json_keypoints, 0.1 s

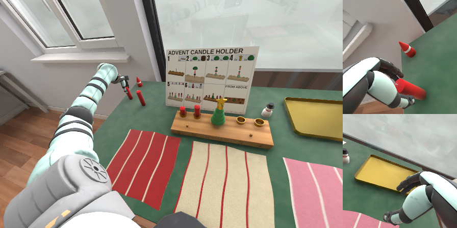R 611 -275 168, -1 34 -94, 100 3 0, 49, tips 13 8 105, 18 70 105, 3 70 105. L 480 755 77, 0 0 -100, -69 -73 0, 42, tips 13 -12 105, 17 -67 105, 3 -67 105. Base. Head 40 36. Camera 185 58 510, 46 52 -72, 62 -77 -15
{"right": {"points": [612.2, -316.4, 280.6, 576.5, -276.2, 167.9, 645.9, -274.4, 167.9], "thumb": [12.5, 8.3, 104.5], "index": [17.8, 70.5, 105.5], "middle": [3.4, 70.3, 105.2]}, "left": {"points": [479.7, 754.7, 197.2, 458.6, 732.5, 77.1, 501.1, 777.4, 77.3], "thumb": [12.9, -12.4, 104.8], "index": [17.5, -66.8, 105.3], "middle": [3.3, -66.8, 105.1]}, "base": [0.0, 0.0, 0.000], "head": [0.698, 0.628]}

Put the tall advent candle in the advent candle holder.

{"right": {"points": [612.2, -316.6, 280.5, 576.3, -276.4, 167.8, 646.0, -274.6, 167.8], "thumb": [12.6, 7.8, 104.5], "index": [17.8, 70.1, 105.5], "middle": [3.4, 69.7, 105.2]}, "left": {"points": [480.2, 754.9, 195.8, 459.3, 732.8, 75.7, 501.7, 777.7, 75.9], "thumb": [12.8, -12.5, 104.8]}, "base": [0.1, 0.0, 0.000]}
